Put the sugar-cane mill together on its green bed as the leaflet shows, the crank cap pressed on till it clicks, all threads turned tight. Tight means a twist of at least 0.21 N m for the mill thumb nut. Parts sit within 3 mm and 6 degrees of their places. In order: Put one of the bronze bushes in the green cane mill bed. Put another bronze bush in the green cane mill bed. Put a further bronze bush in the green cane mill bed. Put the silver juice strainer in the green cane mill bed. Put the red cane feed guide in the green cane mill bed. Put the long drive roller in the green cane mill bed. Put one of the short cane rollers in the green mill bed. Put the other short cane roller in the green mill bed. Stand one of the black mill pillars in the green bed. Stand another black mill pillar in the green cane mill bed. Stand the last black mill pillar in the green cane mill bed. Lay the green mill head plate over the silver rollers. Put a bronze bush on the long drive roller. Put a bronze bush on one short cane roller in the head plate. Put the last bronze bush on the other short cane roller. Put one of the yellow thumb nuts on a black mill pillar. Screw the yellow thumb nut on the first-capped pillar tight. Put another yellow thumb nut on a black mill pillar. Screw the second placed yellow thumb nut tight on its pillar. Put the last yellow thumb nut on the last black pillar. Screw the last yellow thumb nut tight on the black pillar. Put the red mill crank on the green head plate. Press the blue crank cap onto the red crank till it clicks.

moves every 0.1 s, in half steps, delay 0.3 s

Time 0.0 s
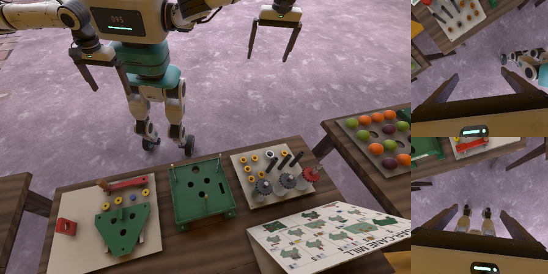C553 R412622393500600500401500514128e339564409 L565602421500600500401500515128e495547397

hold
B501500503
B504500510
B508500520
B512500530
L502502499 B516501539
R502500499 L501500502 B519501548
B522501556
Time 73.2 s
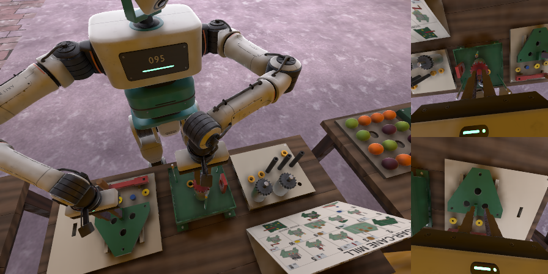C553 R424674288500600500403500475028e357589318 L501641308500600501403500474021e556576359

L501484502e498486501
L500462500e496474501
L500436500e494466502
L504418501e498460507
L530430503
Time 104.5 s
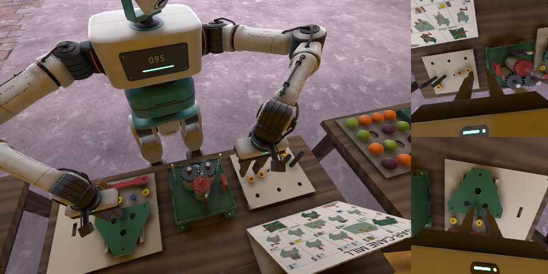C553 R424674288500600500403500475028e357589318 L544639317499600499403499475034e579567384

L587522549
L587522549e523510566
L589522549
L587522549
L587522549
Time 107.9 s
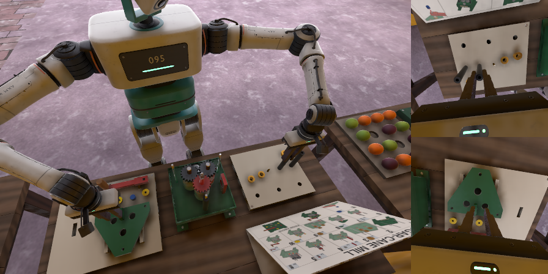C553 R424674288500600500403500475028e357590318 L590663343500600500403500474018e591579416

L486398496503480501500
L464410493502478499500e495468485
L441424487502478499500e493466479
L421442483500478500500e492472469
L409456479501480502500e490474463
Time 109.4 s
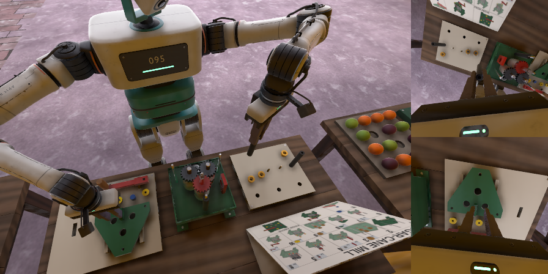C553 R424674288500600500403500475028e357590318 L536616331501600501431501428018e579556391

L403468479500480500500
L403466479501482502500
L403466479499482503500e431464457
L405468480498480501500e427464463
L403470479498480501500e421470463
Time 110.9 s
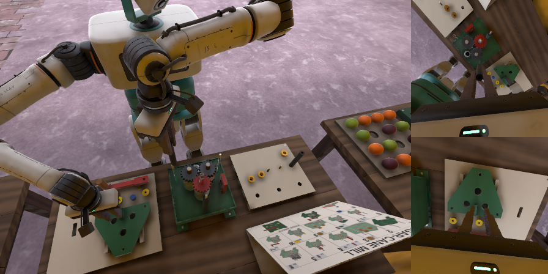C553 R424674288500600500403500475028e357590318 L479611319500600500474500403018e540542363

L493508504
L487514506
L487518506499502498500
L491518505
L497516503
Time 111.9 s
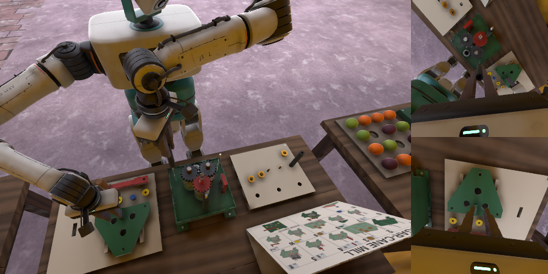C553 R424674288500600500403500475028e357590318 L477616320501600500473500404018e539544362

L500540500
L500562500
L500578500e501526485
L500586500e501532483
L501582502e499534484
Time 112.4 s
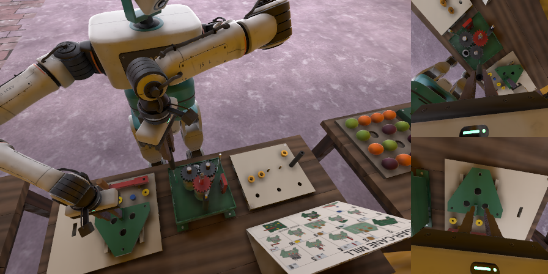C553 R424674288500600500403500475028e357590318 L476626320501600500473500404018e539547360

L501580502e497534484
L500576500e497534484
L500560500e496528487
L501538502e498518492
L501520502e499508496
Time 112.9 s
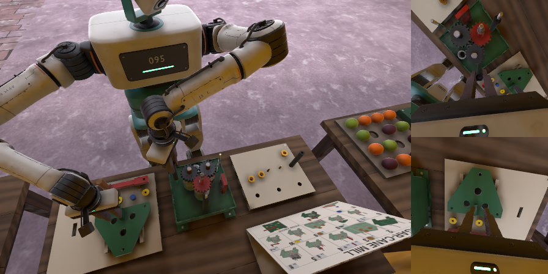C553 R424674288500600500403500475028e357590318 L477647320501600500473500404018e539556355

L500508500502500499513
L500502500
L501500502500500500500
hold
hold
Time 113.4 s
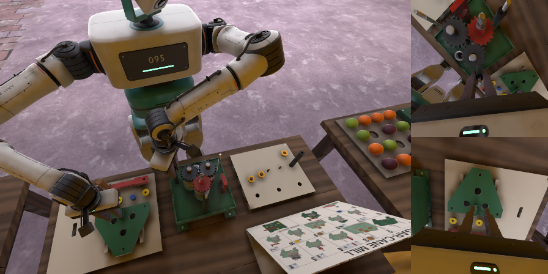C553 R424674288500600500403500475028e357589318 L476652320501600500473501404018e538559354

hold
L499496498
L500480500500502500500
L500458500500504500500
L502430499500510500500
L506412500500516500500
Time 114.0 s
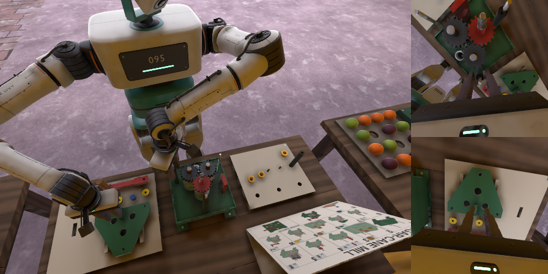C553 R424674288500600500403500475028e357589318 L477652320501600500473500404031e538558354

L527412504500522500500e526462529
L554430510502524499503e545470536
L581464516502524499500e567490539
L597496521502522499500e582506545
L604510521502520499500e581514549
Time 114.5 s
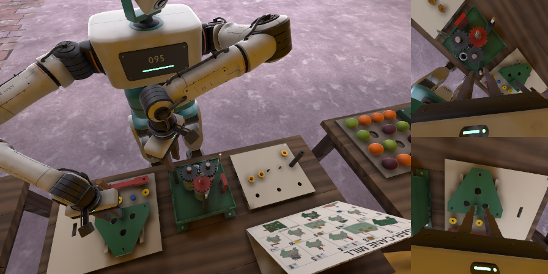C553 R424674288500600500403500475028e357590318 L481631321500600500460500408031e545550361

L604514521502518499500e576518553
L604514521502518499500e573520556
L604512521499518498500e568520560
L604514521499518498500e563524564
L602514522502520499500e554524564
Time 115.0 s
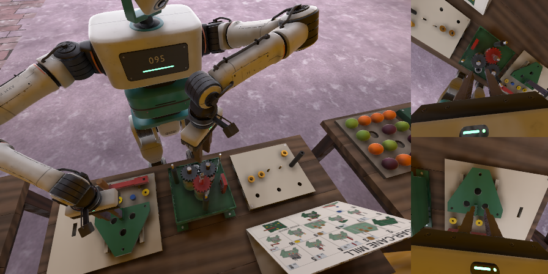C553 R424674288500600500403500475028e357590318 L510631327500600500441500419034e567553375

L604512521502520499500e549524566
L604512521501518497500e542522566
L604514521499518498500
L604514521499520498500
L604514521501520497500
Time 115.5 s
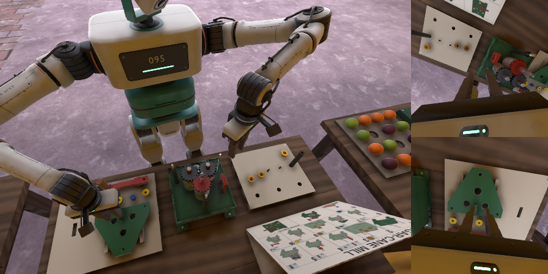C553 R424674288500600500403500475028e357590318 L536634332500600500429500430034e582560394

L603512519502518499500
L603512519502518499500e517520551
L604512521499520498500e511512547
L602512522499520498500
L601512520499520498500
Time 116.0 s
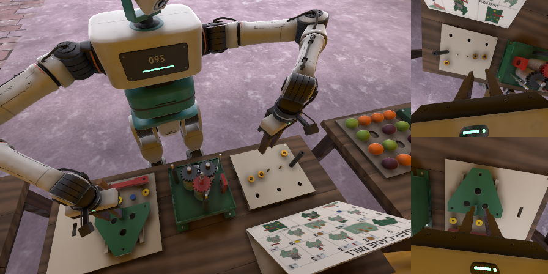C553 R424674288500600500403500475028e357589318 L564638338499600500417500444034e589568410

L604514521501520497500
L602518522501520497500
L590536517499520498500
L571554513499522498500
L542556507499518498500
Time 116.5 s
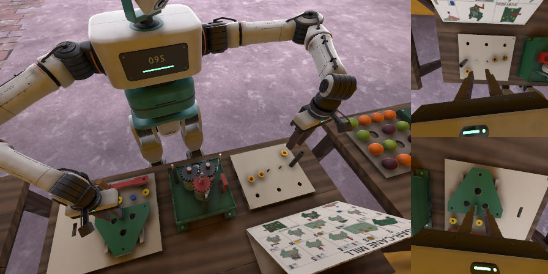C553 R424674288500600500403500475028e357590318 L592642344500600501408500461034e591572419

L516546503499510498500
L503526501499504498500e500500500
hold
hold
L500500500500500500500
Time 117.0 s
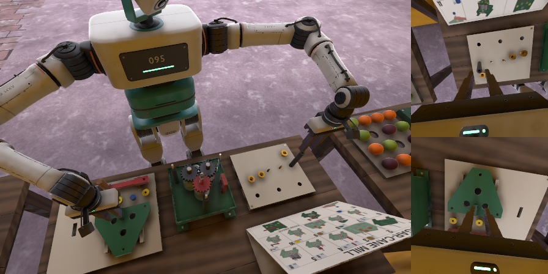C553 R424674288500600500403500475028e357590318 L605654347500600500403500474034e591576419

hold
L500502500
L500514500
L500530500
L500542500
L500546500
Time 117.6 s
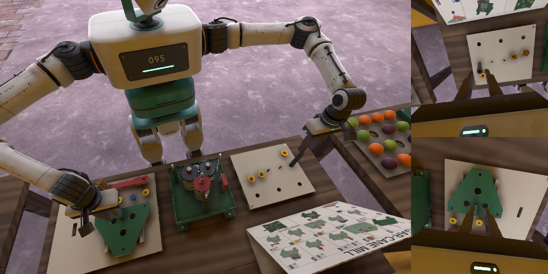C553 R424674288500600500403500475028e357590318 L605656347500600500403501475034e591576419

L500542500
L500534500
L500518500
L498506501
hold
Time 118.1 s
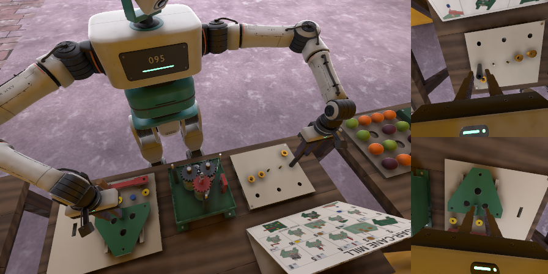C553 R424674288500600500403500475028e357589318 L605667347500600500403501475034e591579417

L500500500500500500465
hold
hold
hold
hold
hold
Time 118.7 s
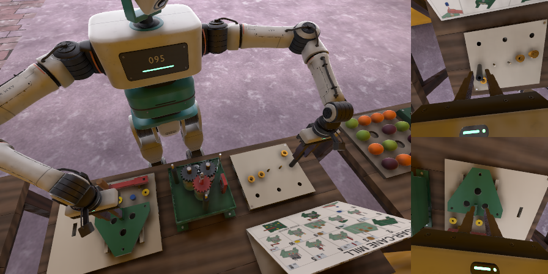C553 R424674288500600500403500475028e357590318 L605667347501600500403501475031e591579417

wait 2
L500478500500506500500
L497454499501512502500
L487426498501520502500
L471408495500526500500e498472513
L451408491500528500500e497470505
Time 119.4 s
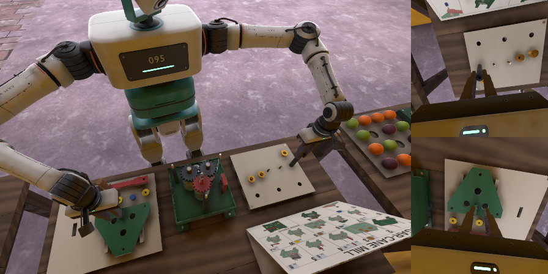C553 R424674288500600500403500475028e357589318 L605664347500600500403500478018e591578418

L432418486500530500500e496472495
L415436483503530501500
L406448482503528501500
L402452481501526502500
L399454480501526502500
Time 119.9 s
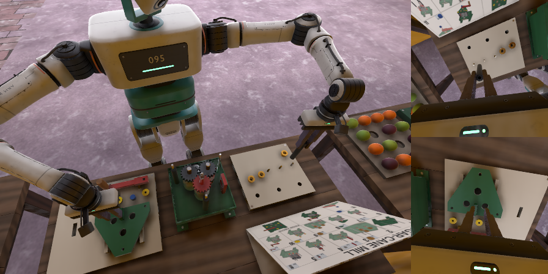C553 R424674288500600500403500475028e357590318 L592642344501600499400501503018e590571419

L401454480500526500500
L402454481501526502500e484464457
L402454481501526502500e481462454
L401454480501528502500e477464449
L399456480501528502500e471464444
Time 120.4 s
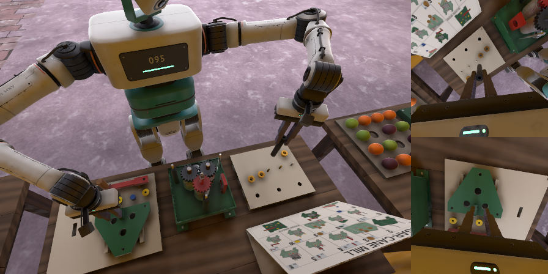C553 R424674288500600500403500475028e357590318 L565629339501600500404501528018e588564409

L401456480500526500500e467464443
L402454481498526501500e461464443
L402454481499526503500e457464445
L401456480501526502500e450466443
L408462481501526502500e449470445
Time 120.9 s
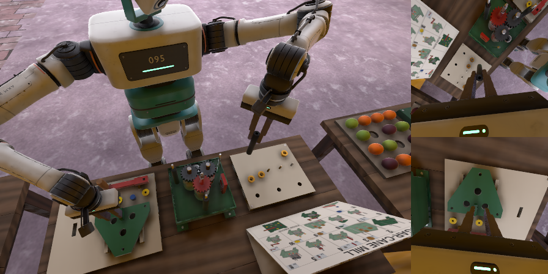C553 R424674288500600500403500475028e357590318 L538616333501600500414501551018e579554393

L437488487500522500500
L468512493498516501500
L489518497499508503500
L497510499
hold
